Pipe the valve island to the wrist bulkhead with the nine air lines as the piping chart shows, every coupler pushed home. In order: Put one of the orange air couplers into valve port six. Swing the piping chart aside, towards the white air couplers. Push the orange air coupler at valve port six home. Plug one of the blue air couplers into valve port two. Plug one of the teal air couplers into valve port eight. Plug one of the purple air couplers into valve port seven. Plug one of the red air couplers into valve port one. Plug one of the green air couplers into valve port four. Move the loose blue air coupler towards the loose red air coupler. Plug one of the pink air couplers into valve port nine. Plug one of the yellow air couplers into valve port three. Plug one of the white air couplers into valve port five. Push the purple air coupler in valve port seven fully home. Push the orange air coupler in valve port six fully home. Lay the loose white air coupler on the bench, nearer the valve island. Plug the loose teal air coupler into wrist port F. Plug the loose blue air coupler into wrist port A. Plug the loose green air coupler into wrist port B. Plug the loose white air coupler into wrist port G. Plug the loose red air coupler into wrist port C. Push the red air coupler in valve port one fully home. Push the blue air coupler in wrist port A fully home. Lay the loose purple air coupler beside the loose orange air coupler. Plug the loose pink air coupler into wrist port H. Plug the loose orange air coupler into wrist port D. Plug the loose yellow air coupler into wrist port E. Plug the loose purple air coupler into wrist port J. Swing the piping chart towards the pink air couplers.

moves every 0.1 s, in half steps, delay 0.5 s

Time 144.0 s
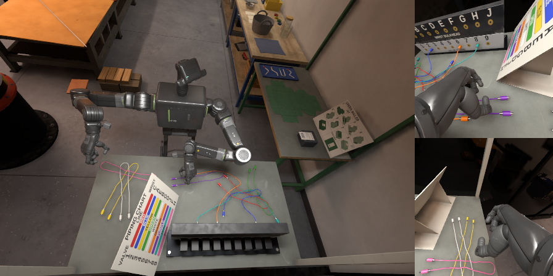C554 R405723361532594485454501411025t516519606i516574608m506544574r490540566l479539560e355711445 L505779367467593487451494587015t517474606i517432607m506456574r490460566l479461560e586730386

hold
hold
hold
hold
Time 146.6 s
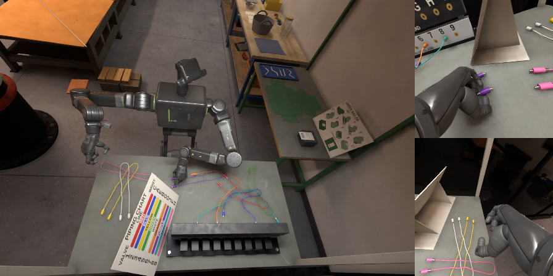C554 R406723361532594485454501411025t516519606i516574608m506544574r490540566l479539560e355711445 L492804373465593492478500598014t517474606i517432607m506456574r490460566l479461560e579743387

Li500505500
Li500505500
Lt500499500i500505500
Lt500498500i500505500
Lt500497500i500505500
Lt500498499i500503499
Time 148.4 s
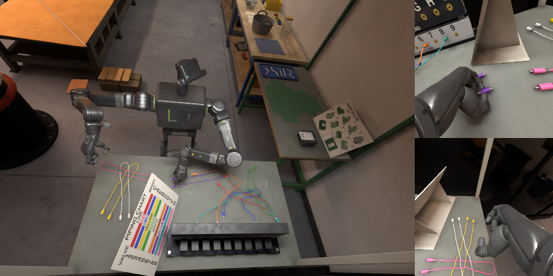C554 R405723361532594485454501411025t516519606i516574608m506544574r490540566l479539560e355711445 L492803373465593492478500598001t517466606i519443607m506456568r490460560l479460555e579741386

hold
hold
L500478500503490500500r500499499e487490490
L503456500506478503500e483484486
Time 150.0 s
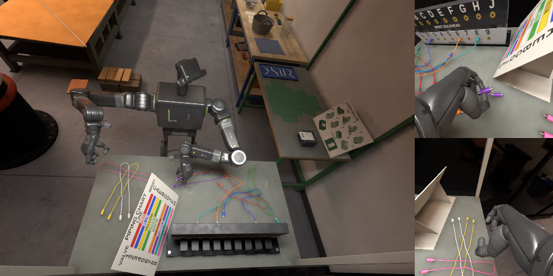C554 R406723361532594485454501411025t516519606i516574608m506544574r490540566l479539560e355711445 L502781364464592488437485576001t517466606i519443607m506455563r490458556l478458551e582735385

L563500444505458513500
L565500443505458513500
L563500444505460513500
L563500442503460511500
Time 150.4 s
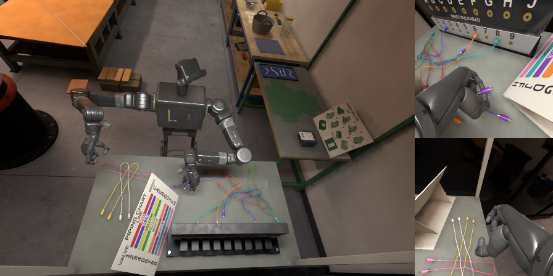C554 R405723361532594485454501411025t516519606i516574608m506544574r490540566l479539560e355711445 L514781352462591483420477555001t517466606i519443607m506455563r490458556l478458551e589734388

L563504439502460513500
L563508433500460511500e503498500
L557516430500464511500e496498496
L546522428499472510500
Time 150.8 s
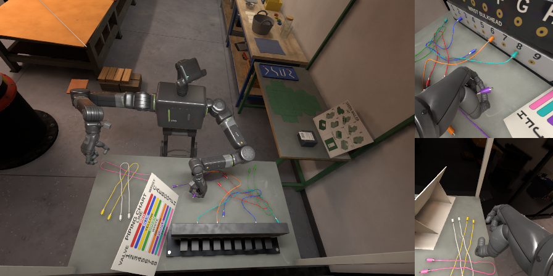C554 R405723361532594485454501411025t516519606i516574608m506544574r490540566l479539560e355711445 L526781341461589476410468529001t517466606i519443607m506455563r490458556l478458551e593734391

L531530433497482506500
L515536440499492501500
L506534450
L502526463
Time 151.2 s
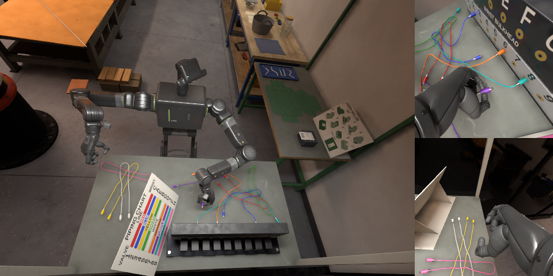C554 R405723361532594485454501411025t516519606i516574608m506544574r490540566l479539560e355711445 L539782328461586467408460503001t517466606i519443607m506455563r490458556l478458551e595735392

L501514482
hold
hold
hold
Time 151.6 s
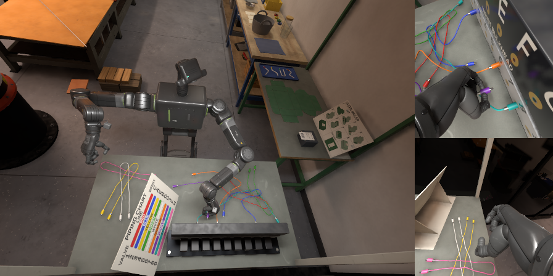C554 R406723360532594485454501411025t516519606i516574608m506544574r490540566l479539560e355711445 L545788314463584462411456490001t517466606i519443607m506455563r490458556l478458551e591736390

hold
hold
hold
L502498504
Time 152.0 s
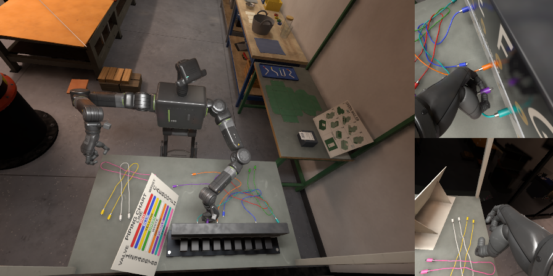C554 R405723360532594485454501411025t516519606i516574608m506544574r490540566l479539560e355711445 L545792309463585462411456490001t517466606i519443607m506455563r490458556l478458551e587737388

hold
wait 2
L503498494501500501500
L503498491504500501500
L502496489504500501500
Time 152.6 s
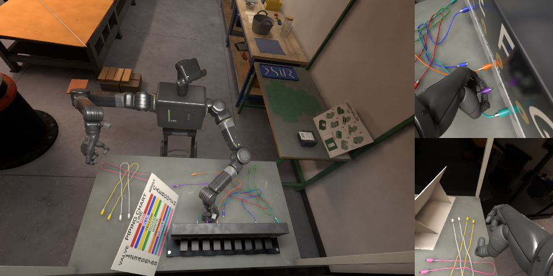C554 R405723360532594485454501411025t516519606i516574608m506544574r490540566l479539560e355711445 L545792309463584461411456491001t517466606i519443607m506455563r490458556l478458551e587737388

L504498490504498501500
L504498487
L504498487
L504498487
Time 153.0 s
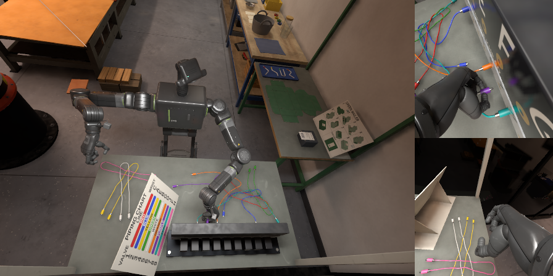C554 R405723360532594485454501411025t516519606i516574608m506544574r490540566l479539560e355711445 L545792309463585462411456490001t517466606i519443607m506455563r490458556l478458551e587737388

L504498487
L501496487
L501496487
L500496486
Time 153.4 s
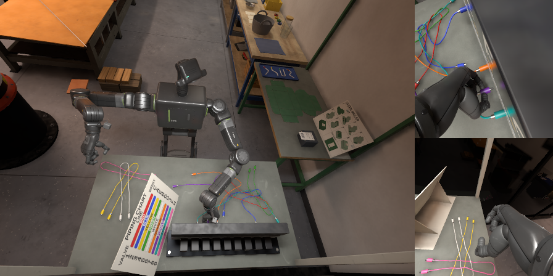C554 R405723360532594485454501411025t516519606i516574608m506544574r490540566l479539560e355711445 L546792307462585464411456488001t517466606i519443607m506455563r490458556l478458551e584737387

L498496484
L500494486
L501494487
L504496487
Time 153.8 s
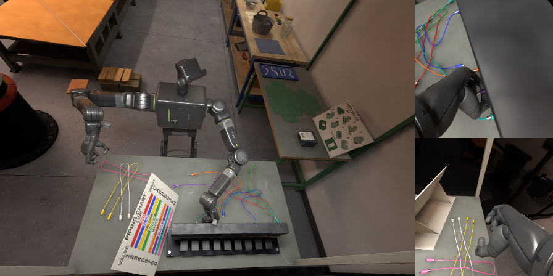C554 R405723361532594485454501411025t516519606i516574608m506544574r490540566l479539560e355711445 L546792305463585464411456488001t517465606i519443607m506455563r490458556l478458551e582736386

L504498487
L504500487
L501502487
L500500486
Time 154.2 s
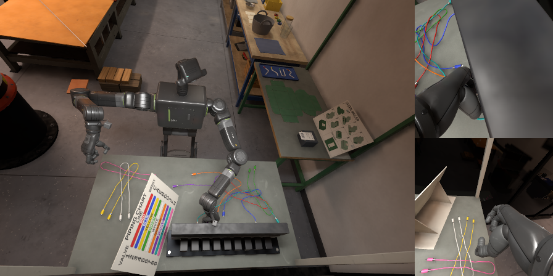C554 R406723361532594484454501411025t516519606i516574608m506544574r490540566l479539560e355711445 L546791304463585464411456488001t516465605i518443607m506455563r490458556l478458551e581736385

hold
L501496487500504500500
hold
hold
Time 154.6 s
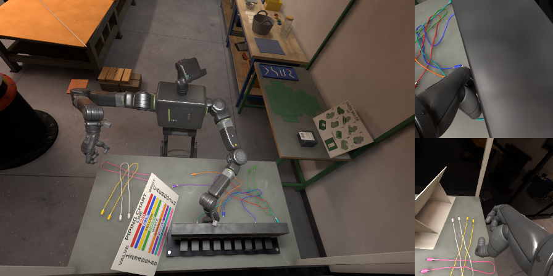C554 R405723361532594484454501411025t516519606i516574608m506544574r490540566l479539560e355711445 L546791304463585464411456488001t516465605i518443608m506455563r490458556l478458551e581736385

hold
hold
L501498496
L501498501e510492501
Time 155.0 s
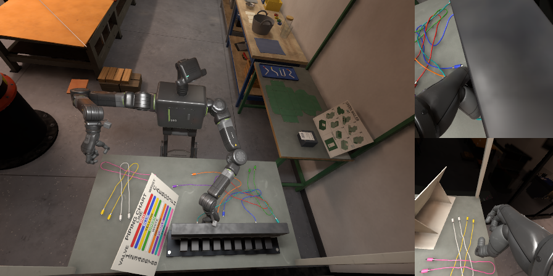C554 R405723361532594484454501411025t516519606i516574608m506544574r490540566l479539560e355711445 L546791303463586464411456487001t516465605i518443608m506455563r490458556l478458551e580736385

L503498500
L505498494
L507498490
L508498488
L510498487
L510498487
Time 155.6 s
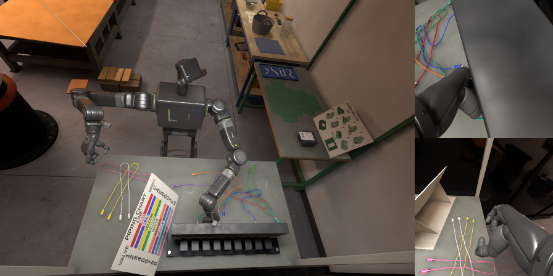C554 R405723361532594485454501411025t516519606i516574608m506544574r490540566l479539560e355711445 L546791303463585464411456488001t517465606i519443608m506455563r490458556l478458551e581736385

L508498486
L505498486
L502498486
L500498486
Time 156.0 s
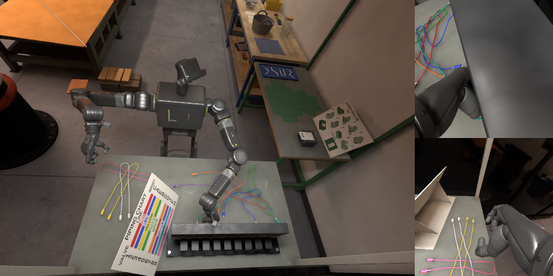C554 R405723361532594484454501411025t516519606i516574608m506544574r490540566l479539560e355711445 L546792303463586464411456488001t517465606i518443608m506455563r490458556l478458551e581735384

L497498486
L495498487
hold
hold
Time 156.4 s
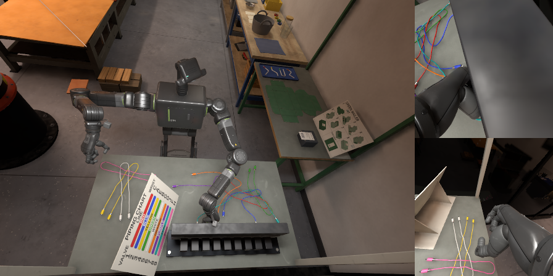C554 R405723361532594484454501411025t516519606i516574608m506544574r490540566l479539560e355711445 L546792303463586464411456487001t516465606i518443608m506455563r490458556l478458551e581735384

L501496490
L504496490
L507496490
L507498490
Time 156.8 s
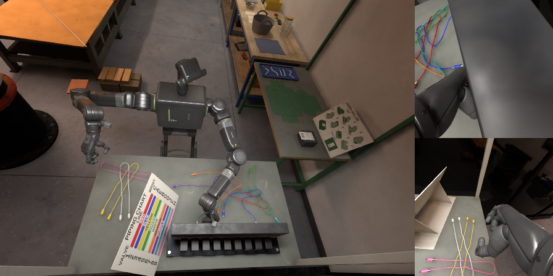C554 R406723361532594484454501411025t516519606i516574608m506544574r490540566l479539560e355711445 L545792303464586464411457487001t516465605i518443608m506455563r490458556l478458551e580735384

hold
L504498490
hold
hold
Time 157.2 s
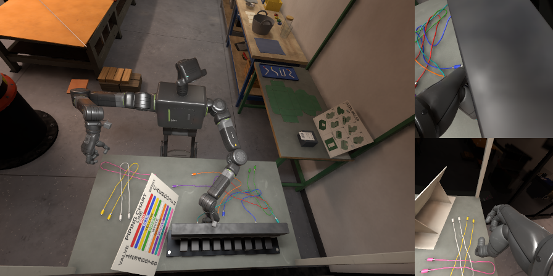C554 R405723361532594484454501411025t516519606i516574608m506544574r490540566l479539560e355711445 L545792303463586464411456488001t516465605i518443608m506455563r490458556l478458551e580735384

hold
L502496489
L501496487
L502496486
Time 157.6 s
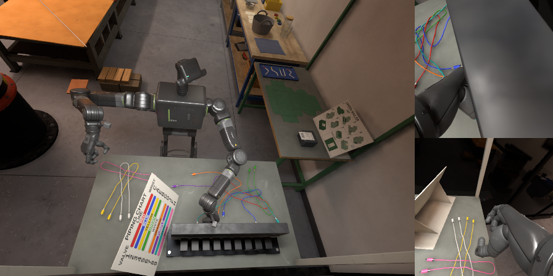C554 R405723361532594484454501411025t516519606i516574608m506544574r490540566l479539560e355711445 L546792303463586464411456488001t516465605i518443608m506455563r490458556l478458551e580735384

hold
hold
hold
L503498497
L503498506
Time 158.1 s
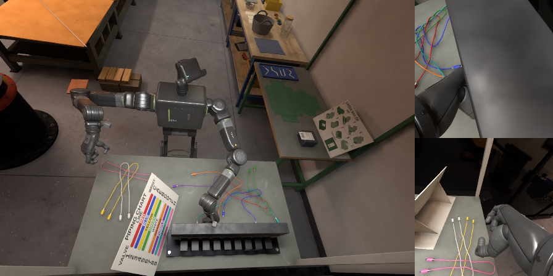C554 R405723361532594484454501411025t516519606i516574608m506544574r490540566l479539560e355711445 L546792303463586464411456488001t516465605i518443608m506455563r490458556l478458551e580735384

L502498507
L502498507
hold
hold
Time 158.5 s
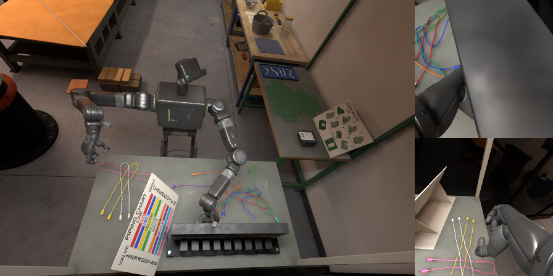C554 R405723361532594484454501411025t516519606i516574608m506544574r490540566l479539560e355711445 L546792303463586464411456488001t516465605i518443608m506455563r490458556l478458551e580735384

hold
Lt501492496i502509496
L501498501t499500500i500501500
Lt500501500i500499500
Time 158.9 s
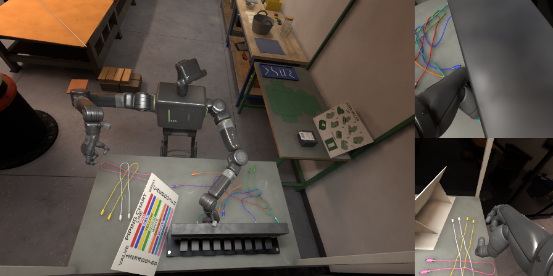C554 R406723360532594485454501411025t516519606i516574608m506544574r490540566l479539560e355711445 L546792303463585464411456489001t517465606i519443608m506455563r490458556l478458551e582735385

L503498500t500502500
L503498500t500502499i500498499
L504496501t500503500i500498499
L507490504t499508500i498490499m500501504r500500503l500501502
L510482510t499505500i498489499m500501506r500501504l501503503
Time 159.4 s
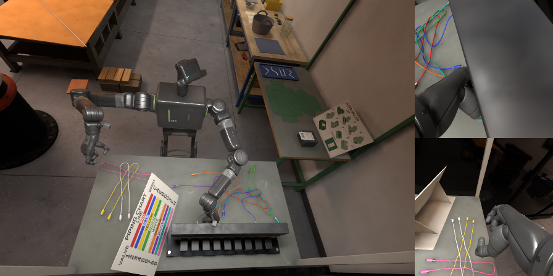C554 R405723360532594485454501411025t516519606i516574608m506544574r490540566l479539560e355711445 L546792303463586464411456489002t518466606i519443608m506455563r490458556l478458551e582735385

L518468522500502497500t500503500i499489499m500500506r500503504l500502505
L519456535500508494500i499493500m500500506r500501505l500501503
L509448552500520489500i500499501m500500505r500500504l500500502
L496448562501530482500i500503501m500500504r500499503l501500502
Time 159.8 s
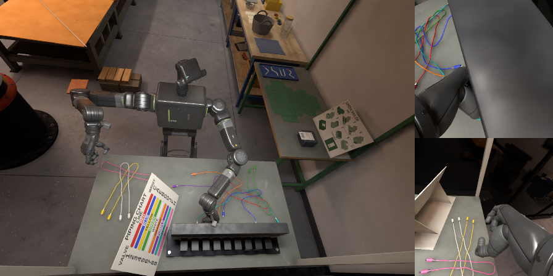C554 R405723360532594485454501411025t516519606i516574608m506544574r490540566l479539560e355711445 L545792303463586464411456489006t517469606i518441608m506455563r490458556l478458551e581735385

L489452570502534477500i500504500r500500502e537472516
L486458567499534477500i500503500r500500502l501500502e532472513
L489466555498528482500
L493476543500522486500l500500501
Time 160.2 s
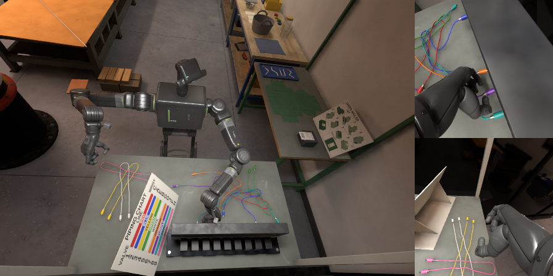C554 R406723360532594485454501411025t516519606i516574608m506544574r490540566l479539560e355711445 L548786307464586465410458490017t517474606i517429607m506456570r490460562l478461556e586734386

L498484523500512492500
hold
hold
hold
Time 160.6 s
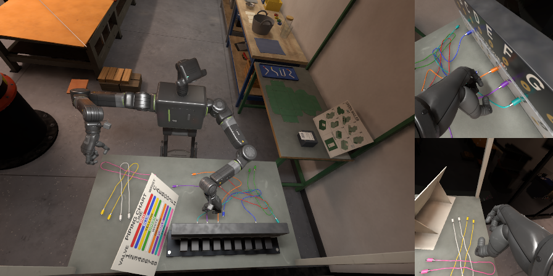C554 R405723360532594485454501411025t516519606i516574608m506544574r490540566l479539560e355711445 L546777319469591471405471510015t517474606i517432607m506456574r490459565l479461558e594729390

hold
L507500507500510500500
L513502515499520499500
L522504523499530499500
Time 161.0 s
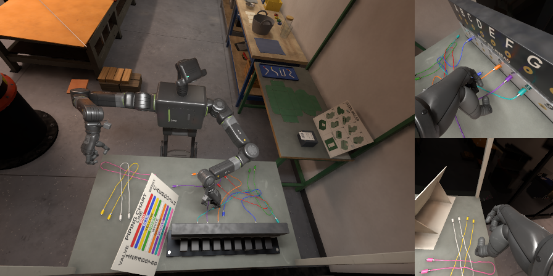C554 R405723361532594485454501411025t516519606i516574608m506544574r490540566l479539560e355711445 L545774325473593474405478520015t517474606i517432608m506456574r490459566l479461559e596727391

L523504528497536497500
L526502528497540497500
L525502529497542497500
L526502528497540497500
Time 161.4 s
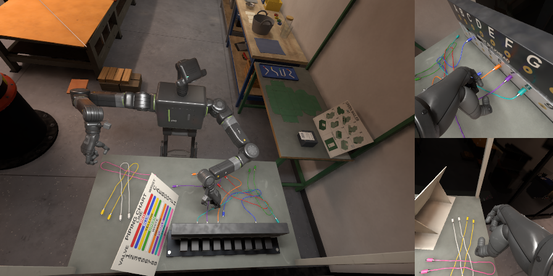C554 R405723360532594485454501411025t516519606i516574608m506544574r490540566l479539560e355711445 L545774325472593474405478522015t517474606i517432608m506456574r490459566l479461559e597727391

L525504529497540497500e547484550
L525504526497540497500
L525502526497540497500
L525502526496540499500
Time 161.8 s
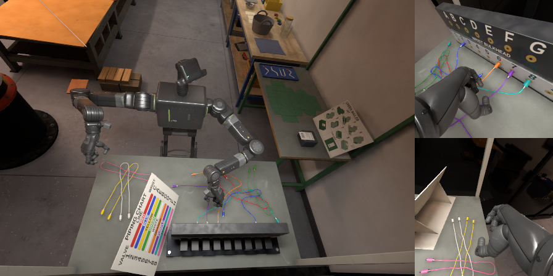C554 R406723361532594485454501411025t516519606i516574608m506544574r490540566l479539560e355711445 L549775330469593480412480543015t517474606i517432608m506456574r490459566l479461559e605727398

L525504529496540499500
L525504529496540499500
L523504528496540499500
L523504525494540500500
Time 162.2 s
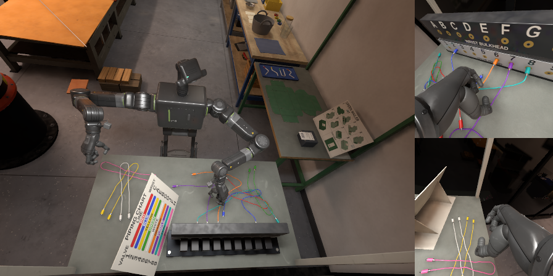C554 R406723361532594485454501411025t516519606i516574608m506544574r490540566l479539560e355711445 L554776336466593487427483566015t517474606i517432608m506456574r490459566l479461559e614724408

L523504525494540500500
L523504528497540500500
L523504528497542500500
L522506526497542500500
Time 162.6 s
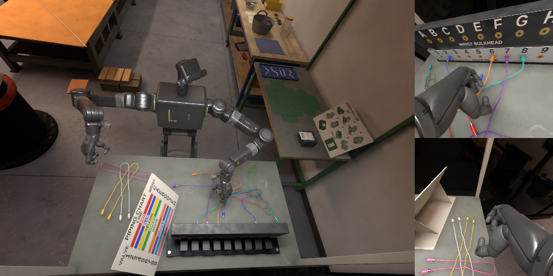C554 R406723361532594485454501411025t516519606i516574608m506544574r490540566l479539560e355711445 L559777342465593494448486584015t517474606i517432608m506456574r490459566l479461559e621723419

L523506525494542500500
L521506525496540502500
L522506523496540502500
L519508523496540502500
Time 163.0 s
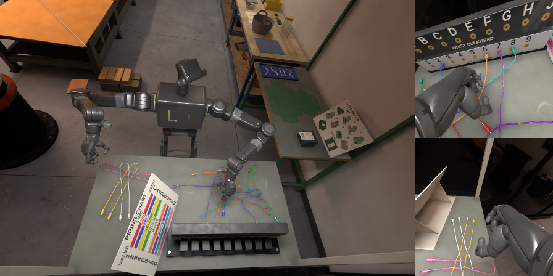C554 R406723361532594485454501411025t516519606i516574608m506544574r490540566l479539560e355711445 L563778347465594501472489595015t517474606i517432608m506456574r490459566l479461559e626720429

L519512523496540502500
L518514522496542502500
L518514519496542502500
L515518517496542502500
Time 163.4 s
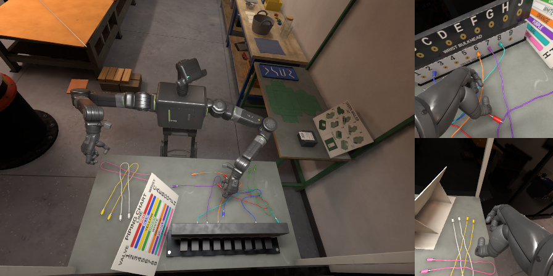C554 R406723361532594485454501411025t516519606i516574608m506544574r490540566l479539560e355711445 L567779353466594508500492600015t517474606i517432608m506456574r490459566l479461559e628718437

L512524514497542503500
L506534508496542504500
L501542501496540504500e491516466
L500540500497532503500
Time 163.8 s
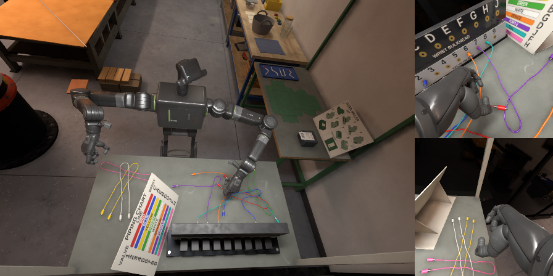C554 R406723361532594485454501411025t516519606i516574608m506544574r490540566l479539560e355711445 L571781358467593514527495596015t517474606i517432608m506456574r490459566l479461559e629718441

L499530499499524501500
L500516500500514500500
hold
hold
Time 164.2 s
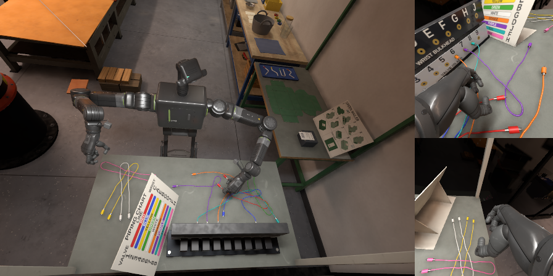C554 R406723361531594485454501411025t516519606i516574608m506544574r490540566l479539560e355711445 L573786361471593521553498585015t517474606i517432608m506456574r490459566l479461559e629720439

L500500500
hold
hold
hold
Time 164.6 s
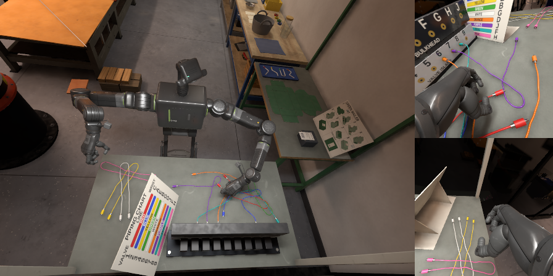C554 R406723361531594485454501411025t516519606i516574608m506544574r490540566l479539560e355711445 L573792361473593524567500574015t517474606i517432608m506456574r490459566l479461559e627722434

L499500499
hold
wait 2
L490510507
L479520519
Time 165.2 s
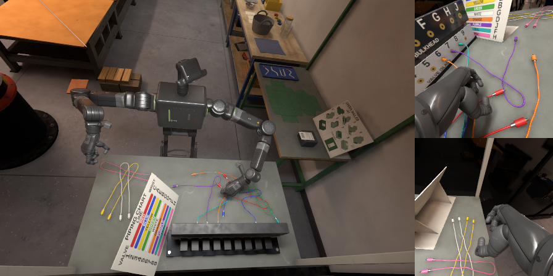C554 R406723361531594485454501411025t516519606i516574608m506544574r490540566l479539560e355711445 L574792361473593524567500574015t517474606i517432608m506456574r490459566l479461559e627722434

L471532528500502500500
L471536528
L477536519
L489532509
L496524502
